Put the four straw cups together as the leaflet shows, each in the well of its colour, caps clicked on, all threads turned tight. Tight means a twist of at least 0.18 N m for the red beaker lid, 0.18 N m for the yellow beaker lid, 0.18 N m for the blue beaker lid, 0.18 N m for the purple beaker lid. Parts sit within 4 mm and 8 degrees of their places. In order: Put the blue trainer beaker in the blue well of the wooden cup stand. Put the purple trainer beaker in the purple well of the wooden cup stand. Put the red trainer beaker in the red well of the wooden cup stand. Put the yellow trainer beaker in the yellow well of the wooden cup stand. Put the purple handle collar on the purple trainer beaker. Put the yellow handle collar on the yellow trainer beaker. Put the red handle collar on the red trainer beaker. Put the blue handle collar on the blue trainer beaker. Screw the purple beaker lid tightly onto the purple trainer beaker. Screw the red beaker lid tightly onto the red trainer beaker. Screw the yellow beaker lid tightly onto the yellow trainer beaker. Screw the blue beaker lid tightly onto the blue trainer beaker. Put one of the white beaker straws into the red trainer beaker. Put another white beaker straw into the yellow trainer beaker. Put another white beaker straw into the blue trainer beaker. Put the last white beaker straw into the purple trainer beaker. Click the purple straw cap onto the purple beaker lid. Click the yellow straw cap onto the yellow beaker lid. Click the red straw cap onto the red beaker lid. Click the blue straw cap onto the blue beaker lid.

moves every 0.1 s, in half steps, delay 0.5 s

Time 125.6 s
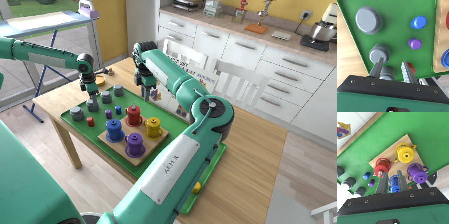C542 R492625406500600500551500414024e539574325 L418658434500600500555500417049e330582412

R587510445500498500500e548510436
R587514445500498500500e545516436
R586514447500498500500e541516436
R585518449500498500500
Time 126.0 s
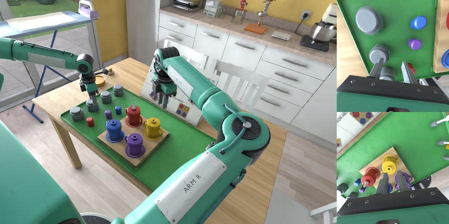C542 R512624395500600500552500414024e553574311 L418658434500600500555500417049e329582412

R583522447498498499500
R584530446498498499500
R582536449
R572542454500498500500
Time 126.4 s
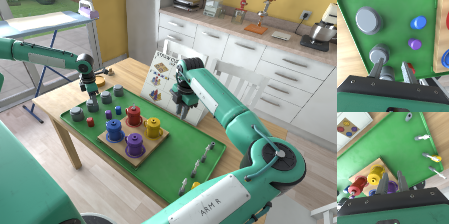C542 R531627383500600500553501415024e563577295 L418658434500600500555500417049e329582412

R560546461
R539544473
R522540486
R507520493500498500500
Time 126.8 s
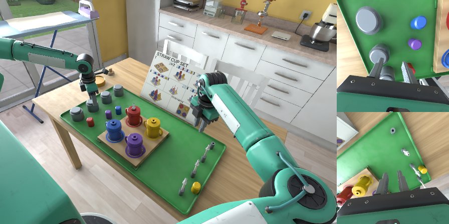C542 R552635371500600500554500416024e570582281 L418658434500600500555500417049e329582412

hold
R498498499
hold
hold
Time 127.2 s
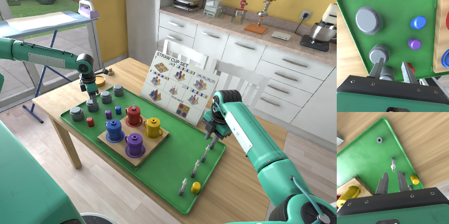C542 R559644366500600500555500417024e573588274 L418658434500600500555500417049e329582412

hold
hold
hold
hold
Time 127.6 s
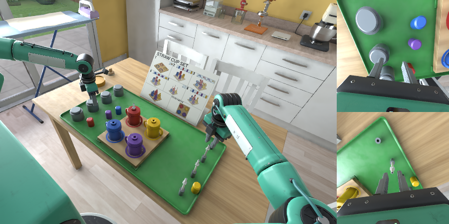C542 R559645366500600500556500417024e573588274 L418658434500600500555500417049e329582412

R497524501
R497546501e500516507
R498540499e499510509
R498520499e499508504
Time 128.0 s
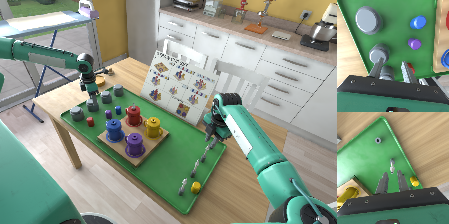C542 R559645366500600500556500417024e573588274 L418658434500600500555500417049e329582412

hold
R499502497
R499500497501500498476
hold
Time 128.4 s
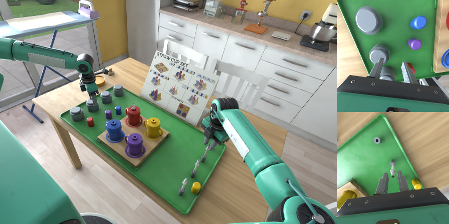C542 R559652367500600500556500417024e573590275 L418658434500600500555500417049e329582412

R499498497500500500500
hold
R501494498
R500472500
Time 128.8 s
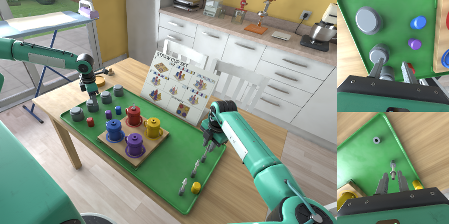C542 R559653367500600500556500417014e573591275 L418658434500600500555500417049e329582412

R498444499
R496416499
R492398502
R471402514
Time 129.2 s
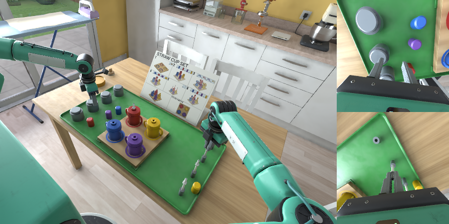C542 R559653367500600500556500417007e573591275 L418658434500600500555500417049e329582412

R448414528e479454542
R428430536
R416444543
R411460546
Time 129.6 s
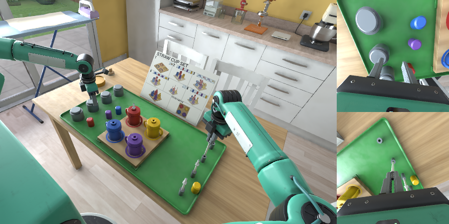C542 R558636367500600500556500417007e573584275 L418658434500600500555500417049e329582412

R407470549
R406478548
R405484549e455482571
R405492549e449484572
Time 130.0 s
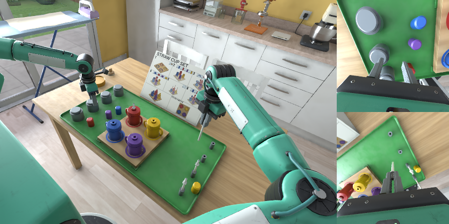C542 R541619376500600500556500417007e567575286 L418658434500600500555500417049e329582412

R406500548e449492569
R412510545
R423518540
R446528527
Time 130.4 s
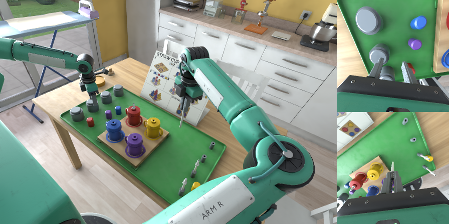C542 R520615388500600499556499417007e558571301 L418658434500600500555500417049e329582412

R467530514
R485518504
R497506498
hold
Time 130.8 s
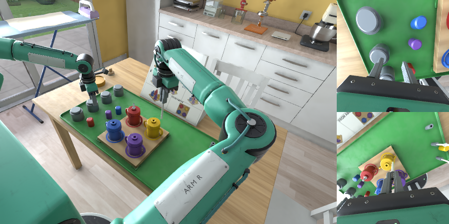C542 R501618398500600499556499417007e547570315 L418658434500600500555500417049e329582412

hold
hold
hold
hold
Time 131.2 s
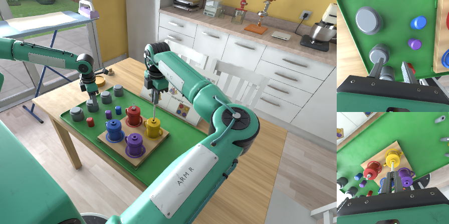C542 R499622399500600500556500417007e545572319 L418658434500600500555500417049e330582412

R502498497
hold
hold
hold
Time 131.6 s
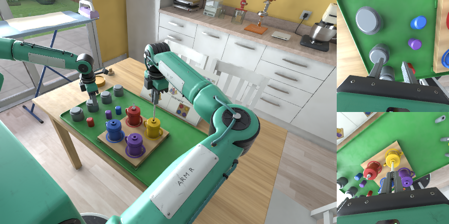C542 R499622399500600500556500417007e545572319 L418658434500600500555500417049e329582412

R499502494
R499508494
R501516496
R499520497
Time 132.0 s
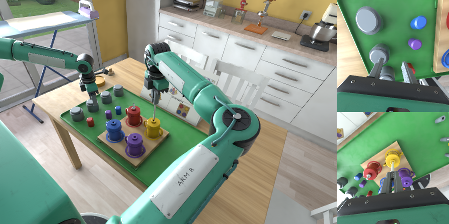C542 R499622399500600500556500417007e545572318 L418658434500600500555500417049e329582412

R499512497
hold
hold
R502534497
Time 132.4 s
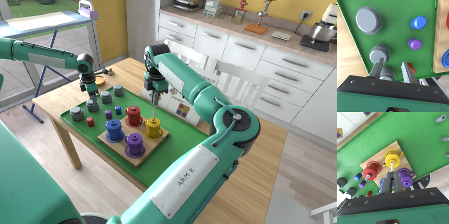C542 R499625399500600500556500417007e546573318 L418658434500600500555500417049e329582412

R502572497
R502590497
R499588497
R499562497e501528506
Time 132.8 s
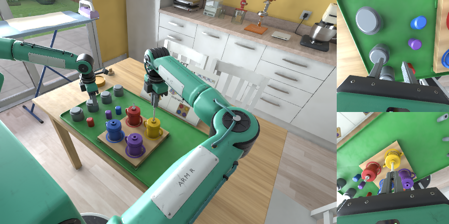C542 R498626399500600500556500417007e546574319 L418658434500600500555500417049e329582412

R499532497
hold
R501502496500500500517
hold
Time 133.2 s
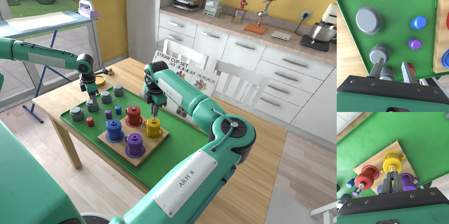C542 R499644399500600499556500417007e548583320 L418658434500600500555500417049e330582412

hold
R499496497
R499490497
R499472497
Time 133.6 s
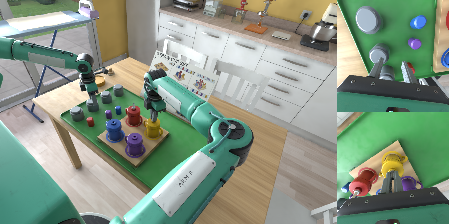C542 R499648399500600500556500417012e548584320 L418658434500600500555500417049e330582412

R502450494
R514428483
R528418466500498500500
R546430446
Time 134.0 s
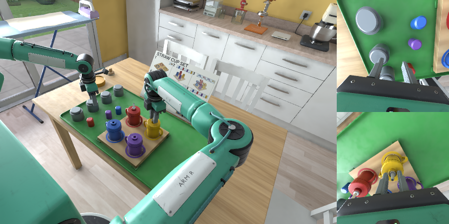C542 R499648399500600500556500417024e548584320 L418658434500600500555500417049e329582412

R560452432500498500500
R564470425
R567484422e548494421
R568494420499498502500e546500417
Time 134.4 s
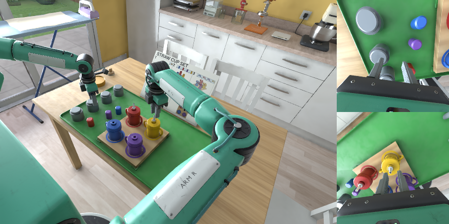C542 R503632394500600500556500417024e550578315 L418658434500600500555500417049e330582412

R568502420
R569512421
R568520423498498499500
R566528424
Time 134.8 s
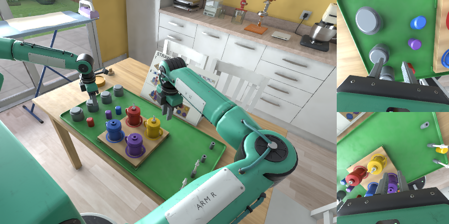C542 R516626379500600500557500418024e561575298 L418658434500600500555500417049e329582412

R562534426
R555546436500498500500e518526426
R544552448
R528548466
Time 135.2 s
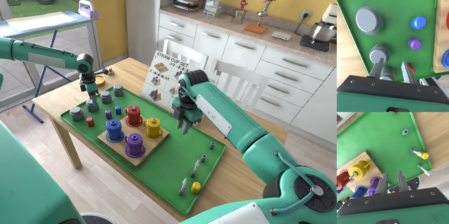C542 R533629361500600500558500419024e571578278 L418658434500600500555500417049e329582412

R514542483
R504524493
R499506497
hold
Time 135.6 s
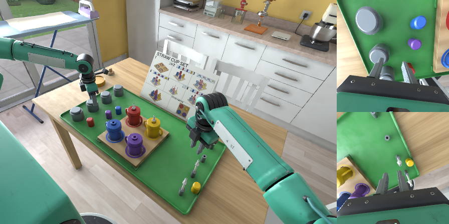C542 R543639349500600500559500419024e575584261 L418658434500600500555500417049e329582412

hold
hold
hold
hold
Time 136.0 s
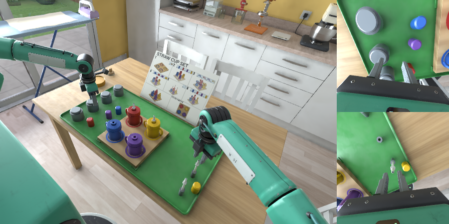C542 R545645347500600500559500419024e576587259 L418658434500600500555500417049e330582412

R500498500
hold
hold
hold
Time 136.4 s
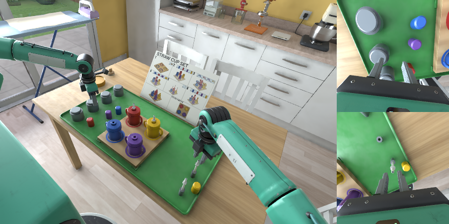C542 R545645347500600500559500419024e576587259 L418658434500600500555500417049e330582412

R499524497
R501546498
R501540498
R500520500
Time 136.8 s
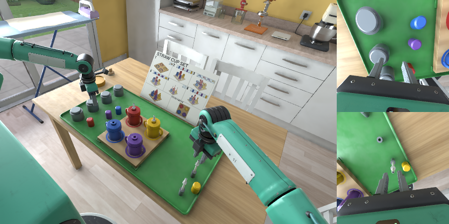C542 R545644347500600500559500419024e576587259 L418658434500600500555500417049e330582412

R498506499
hold
R499500497500500500476
hold
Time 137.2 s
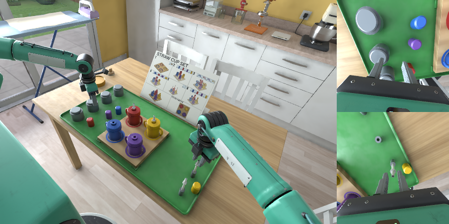C542 R545652347500600500559500419024e576590259 L418658434500600500555500417049e330582412

hold
hold
R499494497
R499472497
